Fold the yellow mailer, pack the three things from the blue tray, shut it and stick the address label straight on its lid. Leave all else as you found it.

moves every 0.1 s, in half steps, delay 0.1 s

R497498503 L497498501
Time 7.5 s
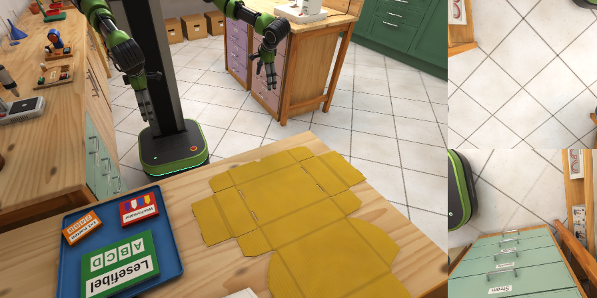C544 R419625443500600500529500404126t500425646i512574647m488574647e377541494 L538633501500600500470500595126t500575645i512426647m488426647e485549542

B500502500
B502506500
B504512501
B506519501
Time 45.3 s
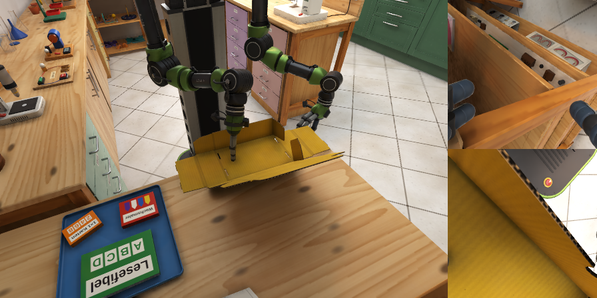C544 R505648415510596527529471591126t500424645i512573647m488574646e437602469 L578674451442567453552575542085t500552646i512449647m488450647e532602517

Rt500506502 L512488483500514500500
Rt500507502 L518472477500518500500
Rt500507503 L518450479500516500500
L513430486500512500500
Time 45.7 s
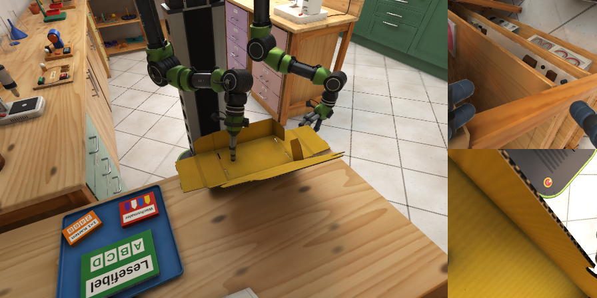C544 R505648415510596527529471591126t500425644i512573647m488573646e437602469 L580670449439566457555575537085t500552646i512449647m488450647e536602515

R492518508t500507503 L506416492
L493408495501502498500m500499500
Rt500508503 L481406494499498497500
L469410487498498495500
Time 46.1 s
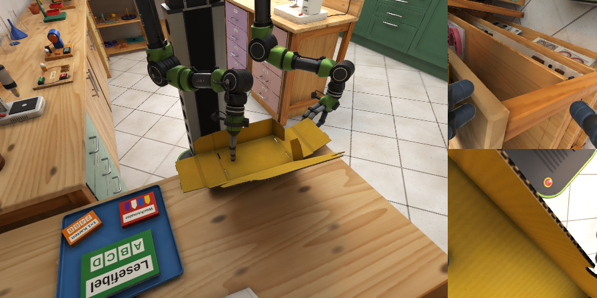C544 R505648415510596527529471591126t500425645i512573647m488573646e437602469 L580657448438567459557574536084t500552646i512449647m488451647e535602515

L463416475498500495500m500498499
Rm500497502 L460426461498504495500
Rt500509504 L458436445498508495500
L459448433490514498500m500497500
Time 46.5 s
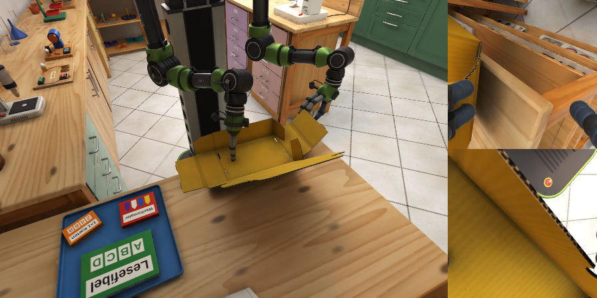C544 R505648415510596527529471591126t500425645i512573647m488574647e437602469 L575644443440569459560572535085t500552646i512449647m488450646e533602516

L462462421479522504500
Rt500510504 L467476414466530509500
Rm500500499 L469486410456536512500m500501500
Rt500511504 L470494411451538514500
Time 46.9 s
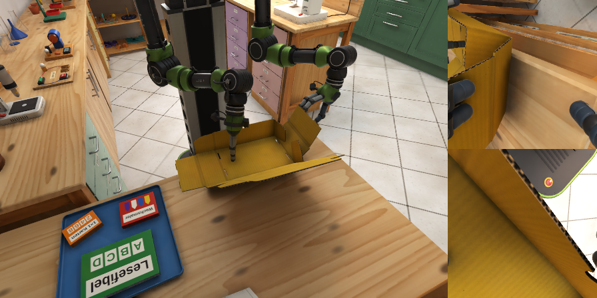C544 R504648415510596527530471591126t500424645i512573647m488571648e437602469 L569639430432561459561578515085t500552646i512450647m488448646e537602512

Rm500501499 L472498408446540514500
L475500407445540516500
Rt500511504m500502500 L475500407445540516500
L475500405447540517500
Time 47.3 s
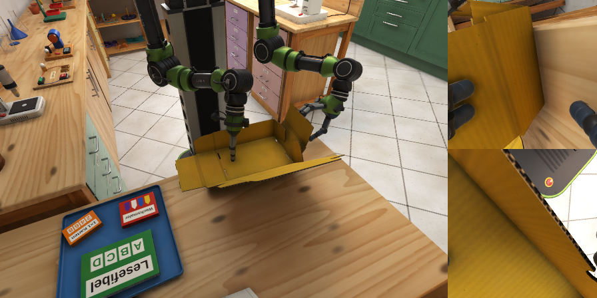C544 R504648415510596527530472591126t500425645i512573647m488573647e437602469 L565639415418542461553582478085t500552646i512450647m488450646e543601505

Rt500511504 L477502405448538515500
Rt500512504 L478502404448536515500
Rm500499500 L480502404449536513500
L475500415459534515500
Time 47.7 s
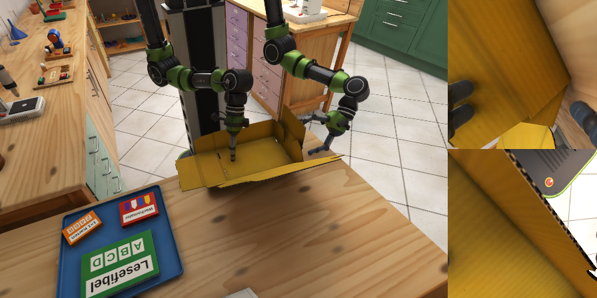C544 R504648415510596527530472591126t500425645i512573647m488574647e437602469 L561639400407524471537575445085t500552646i512449647m488450646e553597492

L470500437472534519500m500499501
L465498465488532517500
Rt500512504m500499500 L465496491497526512500
L469494513502520505500m500501500
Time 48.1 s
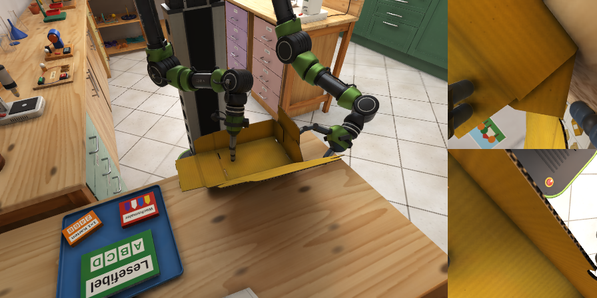C544 R504648415510596527530472591126t500425645i512573647m488573647e437602469 L556638392402512486518570431085t500552646i512449647m488449647e560589478

L472492529504514500500m500501500
Rt500512504 L476490540504512495500
L474490545505510493500
Rt500513504 L479492539505508493500
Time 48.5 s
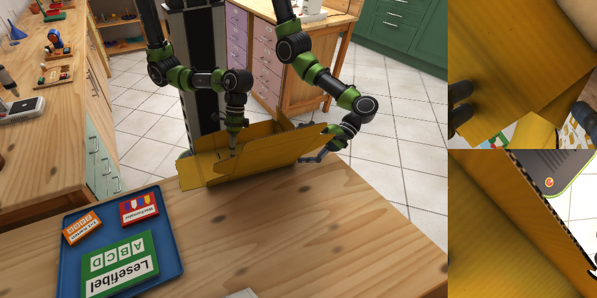C544 R504648415510596527530472591126t500425645i512573647m488573647e437602469 L553637397401513493514571431086t500553645i512449647m488449647e558591481

L485494526
Lt500498501
hold
L496500505
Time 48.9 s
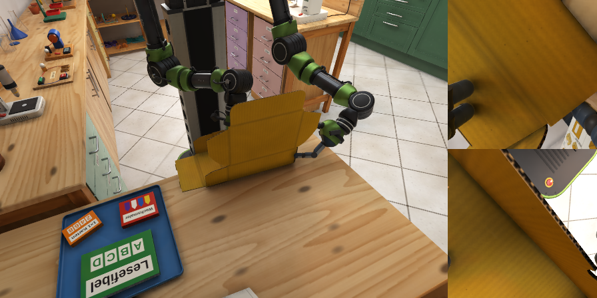C544 R504648415510596527530472591126t500426645i512573647m488573646e437602469 L552636400401515496514572432087t500554646i512449647m488449647e556593483

L496500505502500501500t500493500i500504500m500503500
R496518509514504497500 Lt500488500i500508500m500508500
R499518508514510497500 Lt500483499i500512500m500512500
R503518508514516497500 Lt500488500i500507500m500508500
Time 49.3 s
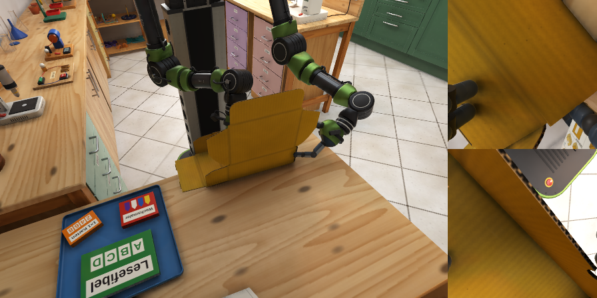C544 R504648415510596527531471591126t500427646i512573647m488573646e437602469 L551636400401515496514572432074t500547646i512456647m488454647e556593483

R504518506514520497500t500511504 Lt500490499i500506499m500508499
R507518505512520497500t500510504 L497500501i500504499m500507499
R502518505512516497500m500500501 Lt500495500i500502500m500505500
Rt500510504 Lt500497500m500503500
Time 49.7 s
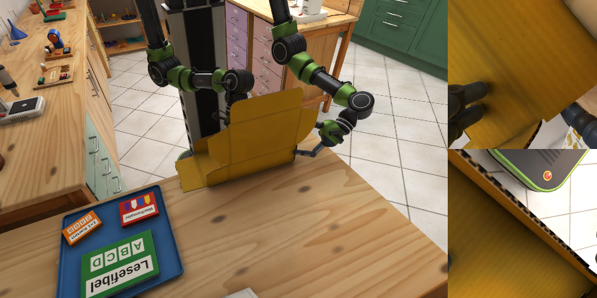C544 R506648415513596526538471588126t500427646i512573647m488574646e438602468 L551636400401515496514572432065t500542645i512462646m488459646e556593483

Rm500499501 Lt500498500i500498500m500502500
Rt500509504 Lt500499500i500498500m500501500
R496520509m500497501
Rt500509503m500497501 Lt500499500
Rm500497501 L497500503t500499500i500498500m500499500
L496500505500498500500t500504500i500494500m500495500
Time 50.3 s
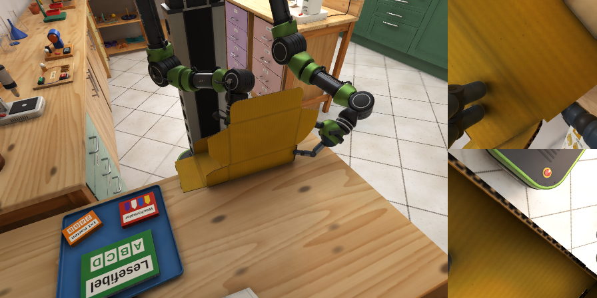C544 R506648415514596525540471587126t500427646i512573647m488574647e438602468 L551636400401515496514572432067t500543645i512460646m488459646e556593483

Rt500509503 L493500506498498499500t500508500i500489500m500490500
Rm500497501 L492500508t500509500i500489500m500490500
Rt500508503 L492500508499498497500t500508500m500491500
L493500506499496497500t500505500m500494500
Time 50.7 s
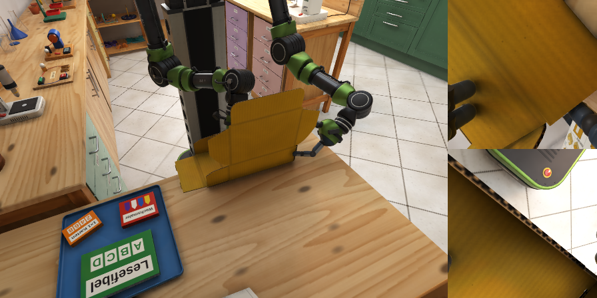C544 R506648415514596525540471587126t500426646i512573647m488573647e438602468 L551636401401515495514571431087t500553645i512449647m488449646e555594485

Rm500498500 L493500506497496497500t500503500
Rt500508502 L493500506t500502500
L490500504500488496500t500501500
L482500501507472494500m500500501
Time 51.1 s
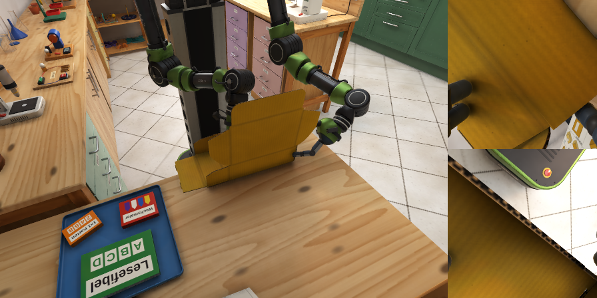C544 R506648415514596525540471587126t500426645i512573647m488572647e438602468 L550636402402516492517570431092t500556645i512448646m488445646e553595487

L475502498512458488500t500497501i500503501m500503501
Rt500508503m500500501 L471504496513450479500t500492501i500506501m500507501
L467510495509448469500t500487500i500511500m500510500
L465514496504452460500t500484500i500514500m500511500
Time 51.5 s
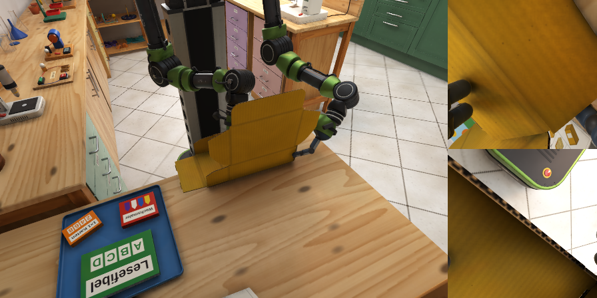C544 R506648415513596526540471587126t500426645i512573647m488573647e438602468 L547637401408527471539571442085t500552646i512449647m488451647e544600499

L471514496500456454500t500490500i500510500m500506500
Rt500508504 L481508498495458455500t500496500i500504500m500499500
L493500501497458455500t500501500i500499500m500495500
L502494505505460457500t500502501i500497501m500494500
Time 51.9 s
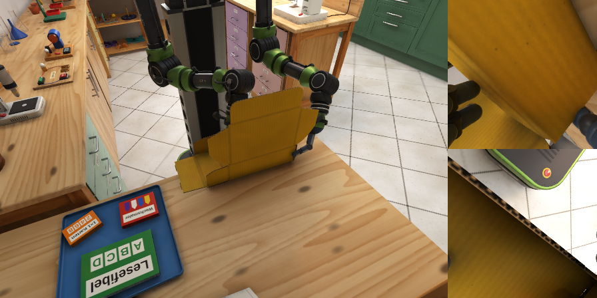C544 R506648415514596525540471587126t500426646i512573647m488574647e438602468 L545639400427547451568557454076t500548646i512454646m488455647e535602512

Rm500498500 L509492510518466462500t500503500m500495500
L508494512533474468500t500503500i500498500
Rm500498500 L504500515545484480500m500497500
L500504515555492489500t500500499i500499500m500499500
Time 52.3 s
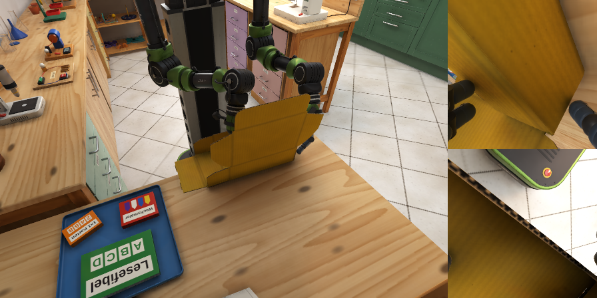C544 R506648415514596525540471587126t500426646i512573647m488572647e438602468 L546639402445566449583549473085t500552646i512449647m488450647e533602515

L497508518561500495500t500502500i500498500m500498500
Rt500507502 L496510520564504499500
Rm500500501 L495506517555504499500i500499500
hold
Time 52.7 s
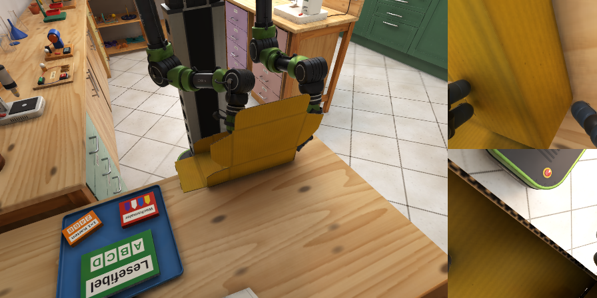C544 R506648415513596525540471587126t500426646i512573647m488572647e438602468 L546641405446579473584554490089t500553646i512446646m488448647e537601503

hold
Rm500499500
Li500502501
hold
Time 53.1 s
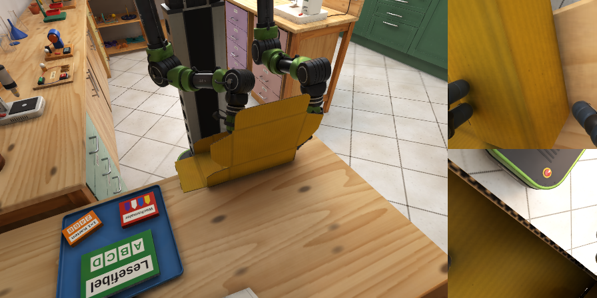C544 R506648415513596525540471587126t500426646i512573647m488573646e438602468 L546641406446581479584554493089t500554646i512446647m488448647e537601500

L497500501500500500500t500497499i500505500m500503499
Rt500506503 L492500514503490499500t500496500
L483502530505480498500t500495500m500504500
L476502542507472499500t500495500i500505500m500505500
Rt500506502 L472504545509468499500t500495500i500506500m500505500
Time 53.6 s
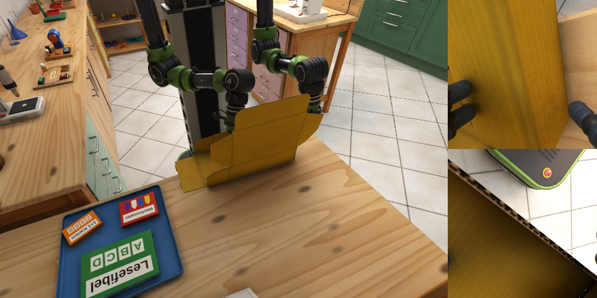C544 R506648415513596525540471587126t500426646i512573647m488573646e438602468 L544641409448582477584554501080t500548646i512449646m488453647e536601504

Rm500499501 L467504542508466501500t500495500i500501500m500505500
L466508540509468499500t500495500m500505500
Rt500506502 L470514529511474485500t500495500m500505500
L478520517513482469500t500495500m500501500
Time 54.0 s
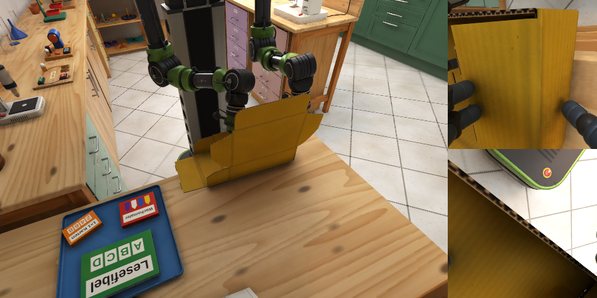C544 R506648415513596525540471587126t500426646i512573647m488574647e438602468 L539642415453584472583553519072t500543645i512451646m488457646e534602511

L486524507511490463500t500495500i500505501m500504500
L492522503510494467500t500495500i500506501m500504500
L497520503505496472500t500495499i500506500m500506500
L499518502505496478500t500494499i500505500m500506500
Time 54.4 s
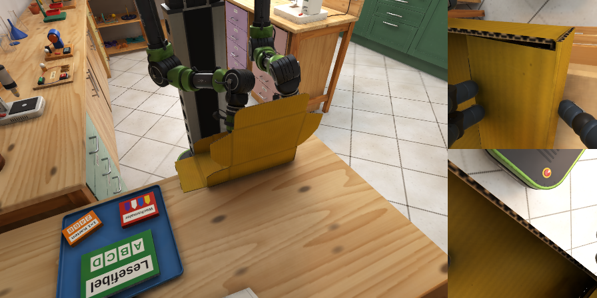C544 R506648415514596526540471587126t500426645i512573647m488574647e438602468 L538645417471592474590536526064t500539645i512455647m488461646e533602511

Rm500498500 L501516503504498480500t500494500i500505500m500505500
L501516503503498484500t500494500i500505500m500505500
L503514503502498486500i500505500m500506500
L504514502502498486500t500495500i500505500m500506500
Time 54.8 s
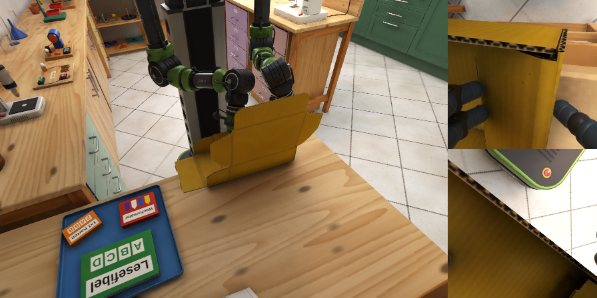C544 R506648415514596525540471587126t500426645i512573647m488572647e438602468 L539647417481595475592526528055t500534645i512459647m488464646e533602511

L504512502501498487500i500505500m500506500
L504512502501498487500t500495500i500505500m500506500
L506510502501498487500m500506499
L506510502501498487500t500495499i500504499m500506499
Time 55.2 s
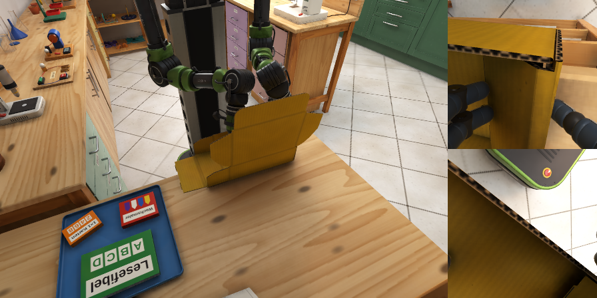C544 R506648415513596525540471587126t500426645i512573647m488572646e438602468 L540649417488596476594520529046t500530645i512464647m488468646e532602511

L506508502500498489500i500504499m500507499
Rm500500501 L505506504500498489500t500496500i500504500
Li500504500
Rt500505503 Lt500497500
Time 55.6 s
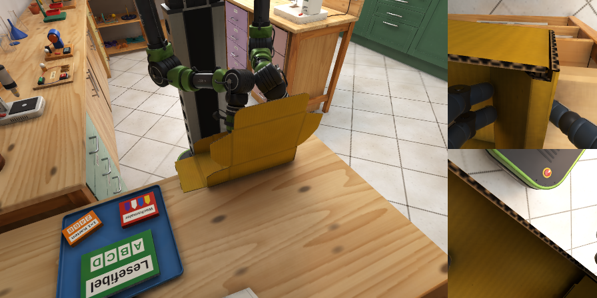C544 R506648415514596525540471587126t500426645i512573647m488574647e438602468 L541650418493597476594514530039t500525645i512468646m488471646e532602512

L502502501502500496500t500496500i500504500m500506500
Lt500495499i500505500m500507500
Rt500505502 L502500501502500496500t500495499i500506499m500508499
L500500500502500496500t500494498i500506499m500509498
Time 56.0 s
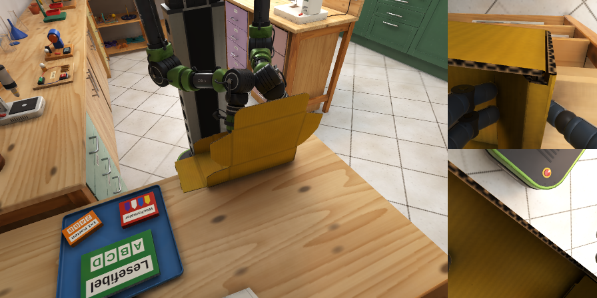C544 R506648415514596525540471587126t500426646i512573647m488574647e438602468 L541650418495597476594512530032t500522644i512471646m488474647e532602511

Rm500498500 L502500501499500502500t500493498i500506499m500509498
Rt500505501 L504498502496502509500t500492498i500506499m500509498
L506498502493504517500t500491498m500508498
L506498502492506523500t500490497i500505499m500509498
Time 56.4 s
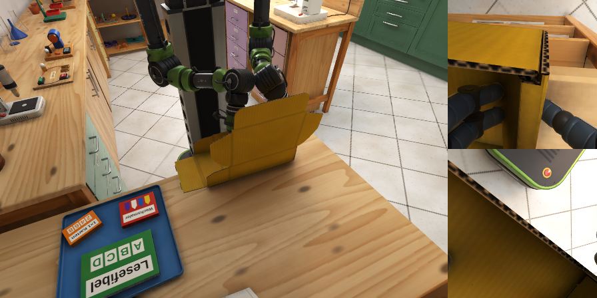C544 R506648415513596525540471587126t500426645i512573647m488572647e438602468 L542650418492597475594516529024t500519644i512477645m488479646e533602513

L506498502491506527500t500490497i500505499m500509498
L506498502490506528500t500489496i500506499m500510497
L506498502490506528500t500489496i500506499m500510497
L506498502489506530500t500488496i500506499m500511497
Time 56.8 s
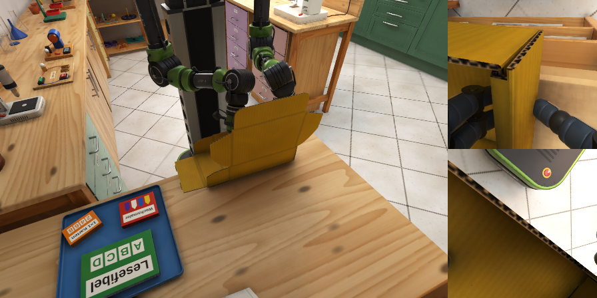C544 R506648415513596526540471587126t500426645i512573647m488572647e438602468 L543650419477593471592531525020t500516643i512479645m488481646e533602516

L506498502489506530500t500488496i500507498m500512496
Rm500500501 L506498502487506529500t500487495i500509497m500514495
Rm500500501 L506498502489506526500i500510497m500515494
Rm500499500 L506498502490506524500t500487496i500511497m500516494
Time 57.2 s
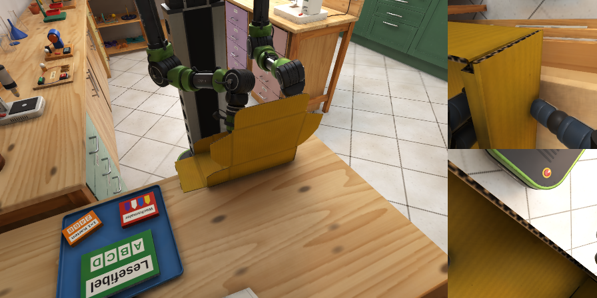C544 R506648415513596526540471587126t500426645i512573647m488574647e438602468 L543650419461586467586546520017t500514643i512479646m488481647e532602518

L506498502492506523500t500487495i500511496m500517493
Rt500506503 L504496502493504521500t500486495i500511496m500517493
L502496501493502517500t500485494i500511496m500517493
L502496501495502511500
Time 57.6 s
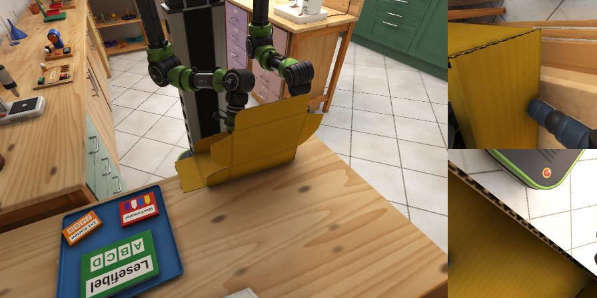C544 R506648415513596525540471587126t500426646i512573647m488573646e438602468 L544650419451580465581556516012t500512643i512483645m488484646e532602518

Lt500484494i500511496m500518493
hold
Lt500483493i500512496m500518492
Rm500500501 Lt500482491i500512495m500518491
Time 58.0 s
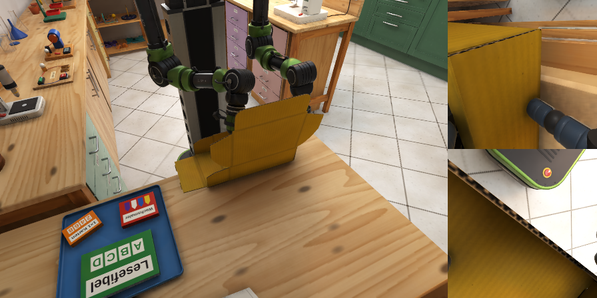C544 R506648415513596525540471587126t500426646i512573647m488573646e438602468 L544650419450579464580558515010t500512643i512484645m488486646e532602518

Rt500505502
Lt500480490i500513494m500520490
hold
hold
L499494502t500479489i500513495m500520490
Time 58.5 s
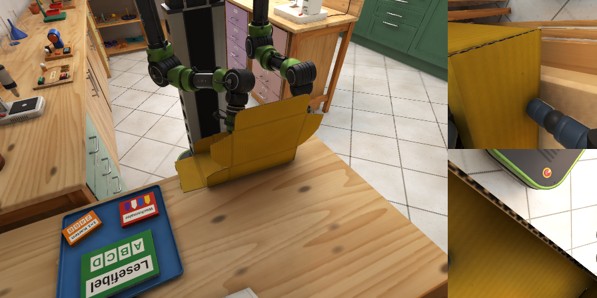C544 R506648415513596525540471587126t500426646i512573647m488574647e438602468 L544650419450579465581557515009t500512643i512485644m488487645e532602518

hold
Rm500498501 Lt500477488i500514494m500521489
hold
Rm500497500 Lt500476487i500514494m500522488
Rt500505501
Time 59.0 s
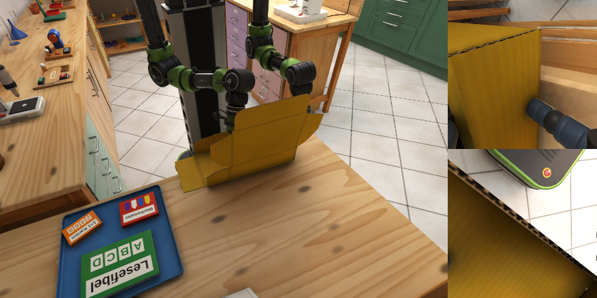C544 R506648415514596525540471587126t500426646i512573647m488573647e438602468 L544650419450579465581557515008t500512643i512486644m488487645e532602518

Rm500497500
L499496502500500500500t500487494i500507497m500511495
Rt500505502 L497494501504498491500t500501500i500499500m500499500
R496498509 L497494501506496481500t500502500i500498500m500498500
R498460510 L496494500508494475500i500498500m500498500
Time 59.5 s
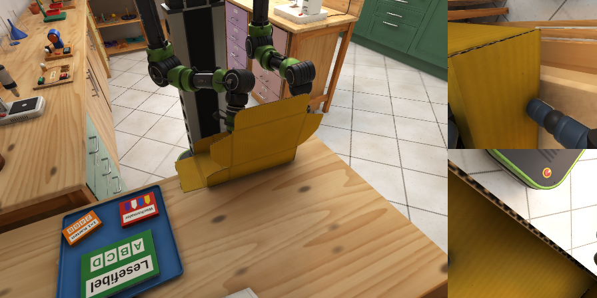C544 R506648415513596526540471587126t500426645i512573647m488572646e438602468 L544650419453581465582554516010t500513643i512486644m488487645e532602518

R504432500512514497500m500500501 L496496498510492472500
R519420476505536493500t500501501m500501500 L494498499511492470500
R532436455501558494500t500497499 L496498500512492468500i500501500
R543458436497576492500t500496499m500501500 L496500500512494468500
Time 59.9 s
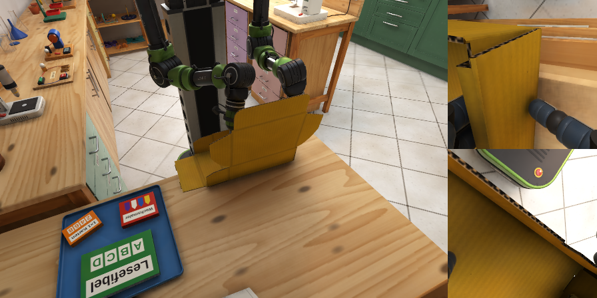C544 R507639414518594528548467581126t500430647i512573647m488572647e442601465 L544650419468589469589540522012t500514643i512484644m488485645e533602517

R549476425494586493500t500497499 L496498498509494473500
R553486421492592492500 L496500498505496483500t500503501i500499501m500498501
R561496435492582492500 L497500501t500504502i500497502m500497501
R572506459493562495500 Lt500505502i500497502m500496501
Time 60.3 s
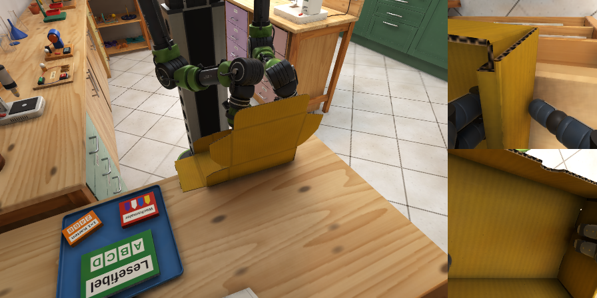C544 R516635402532594513578466552126t500426646i512573647m488573647e450599457 L544650419481594472593526527014t500515643i512485645m488485645e533602515

R577518487497538497500
R573524507498520499500 Li500498501
R555530513 Lt500501501
R532530512
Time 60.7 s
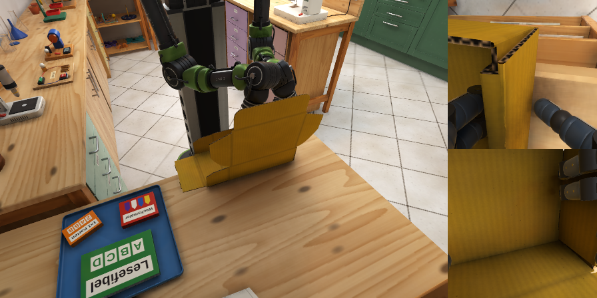C544 R528638399535594504588466534126t500426646i512573647m488573647e457597454 L544650419482594472593526527020t500519645i512482647m488482646e533602515

R513530505
R503530503
R499526502
hold
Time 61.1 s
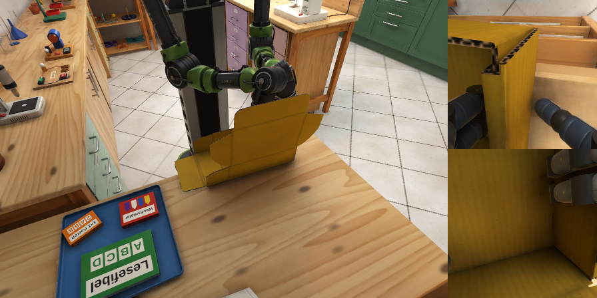C544 R531642399536593504587465534126t500426646i512576645m488575646e457597454 L544650419482594472593526527021t500520646i512481647m488481646e533602515

Ri500494502
R498514504m500494502
Ri500490505m500493503
R497510503i500488505m500491503
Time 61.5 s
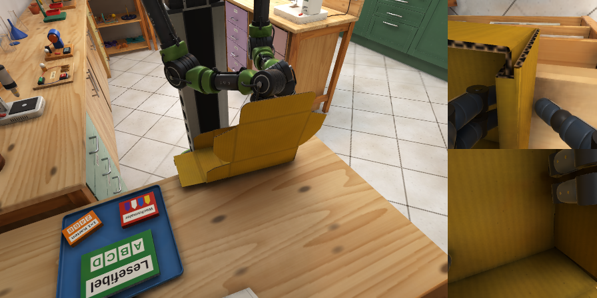C544 R531643399538592504587463533126t500426646i512580643m488578644e457597454 L544650419482594472593526527021t500520646i512481647m488481646e533602515

Ri500486506m500490504
Ri500485506m500489504
Ri500484506m500489504
Ri500484506m500489504 L501502503
